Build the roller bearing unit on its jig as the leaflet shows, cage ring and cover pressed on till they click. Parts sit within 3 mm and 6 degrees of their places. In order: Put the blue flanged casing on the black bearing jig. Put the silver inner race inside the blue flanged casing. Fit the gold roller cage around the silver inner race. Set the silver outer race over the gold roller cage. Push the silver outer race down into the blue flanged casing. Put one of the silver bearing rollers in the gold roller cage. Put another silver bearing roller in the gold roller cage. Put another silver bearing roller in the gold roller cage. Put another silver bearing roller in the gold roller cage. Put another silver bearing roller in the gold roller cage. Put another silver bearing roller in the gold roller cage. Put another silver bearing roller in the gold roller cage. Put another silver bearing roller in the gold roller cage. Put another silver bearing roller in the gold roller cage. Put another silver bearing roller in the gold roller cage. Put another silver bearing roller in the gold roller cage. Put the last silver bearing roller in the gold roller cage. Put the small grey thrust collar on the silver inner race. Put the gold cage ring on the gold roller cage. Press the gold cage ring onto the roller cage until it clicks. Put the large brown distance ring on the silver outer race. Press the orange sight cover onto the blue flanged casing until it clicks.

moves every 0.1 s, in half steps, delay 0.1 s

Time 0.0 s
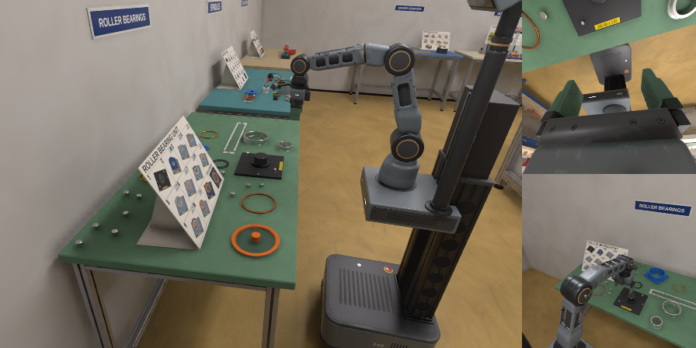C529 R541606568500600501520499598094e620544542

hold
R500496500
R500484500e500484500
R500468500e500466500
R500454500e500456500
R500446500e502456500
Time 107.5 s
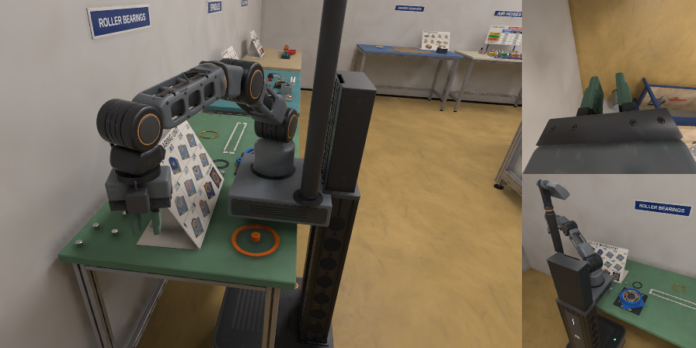C529 R451594368500600501599500516024e488545444

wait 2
R502500499 B496500499
B485500499
B470500500
B456500501
B447500500
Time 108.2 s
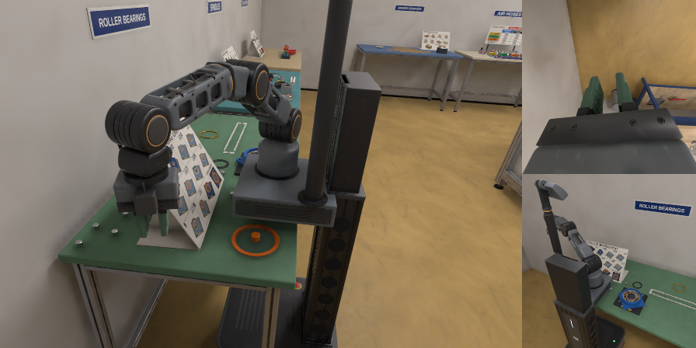C529 R459594367500600501599500516024e500545442

B443500500
B444500500
B450500500
B462500500
B476500500
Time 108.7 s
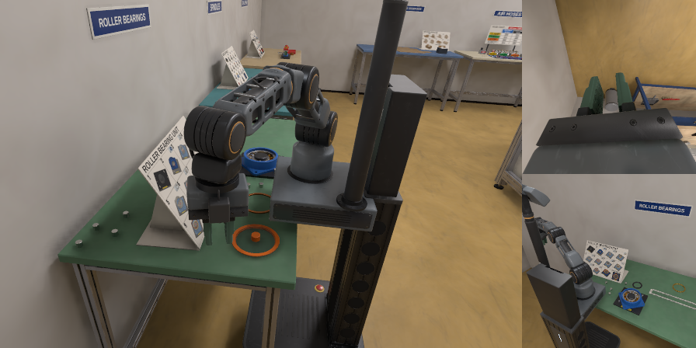C529 R488594363499600501599500516024e526545439

hold
hold
hold
hold
hold
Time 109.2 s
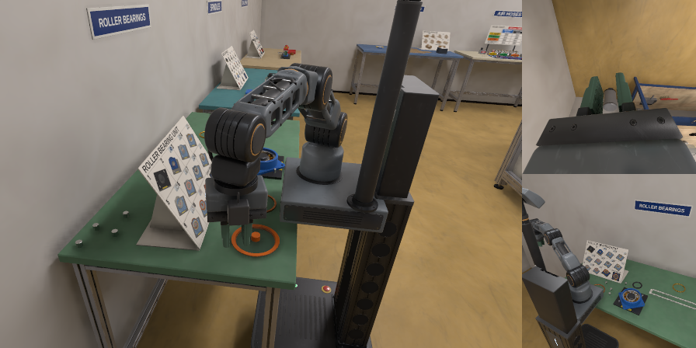C529 R491594363500600501599500516024e528545439

hold
R497506519497502499511
R496514540496502500500
R494522571491504499500
R494528593488504498500
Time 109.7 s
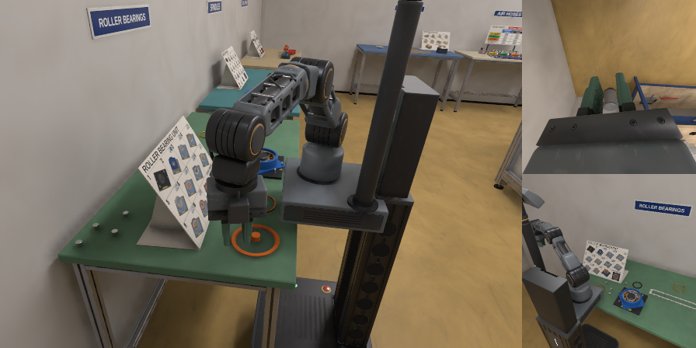C529 R491596368500600498599500515025e530536446

R494532604487506499500
R492534606487506499500
R492536604487506499500
R492536604488506498500
R492536606488506498500
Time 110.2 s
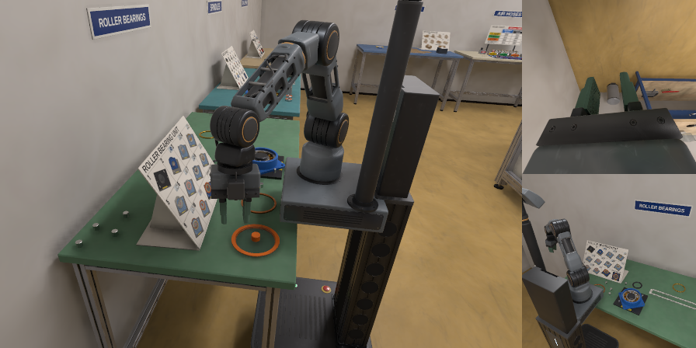C529 R489605395501599485600501510035e534522467

R492536606487506499500
R492534604487506499500
R492534604488504498500
R492536604488504498500
R492536604487506499500
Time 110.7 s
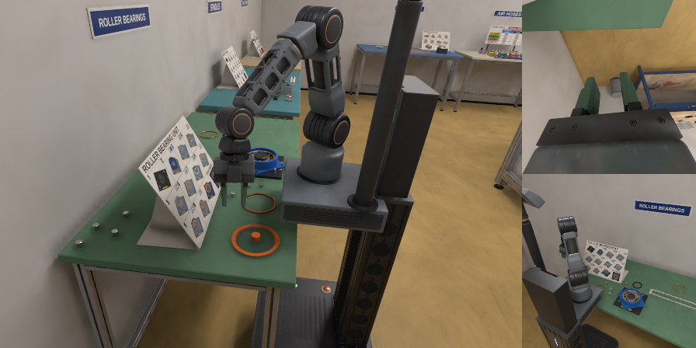C529 R487615423501596473600500505035e538516481

R492536604487506501500
R491534602487506501500
R491536602487506501500
R492536604488506498500
R492536604488504498500
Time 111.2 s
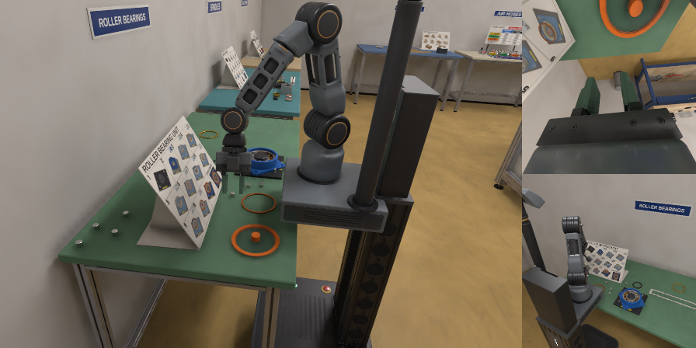C529 R485625451499592461600500499035e536515490

R491536602487504501500
R491536602487504501500
R492536604489504500500
R489540603489504500500
R490544601490504502500
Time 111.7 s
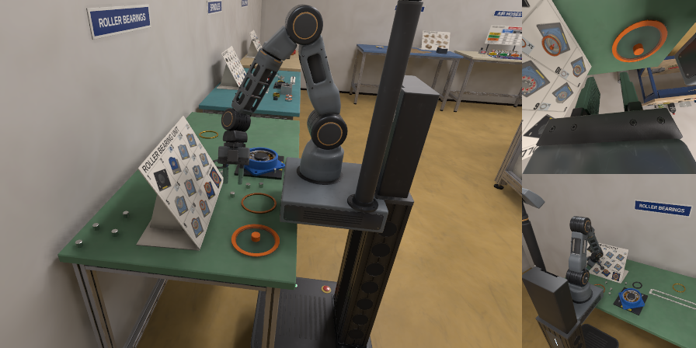C529 R483634479498587451600500495035e525519500

R489548599490504502500
R491552596489504500500
R491560585485506500500
R493566569486506501500
R495556543487506501500
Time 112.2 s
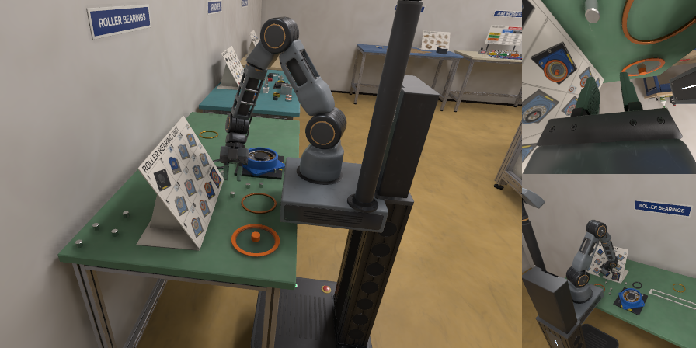C529 R480648503494580441599500490035e511531520

R497538519492504501500
R498522505496502501500
R499510503
R500504500500500500500
hold
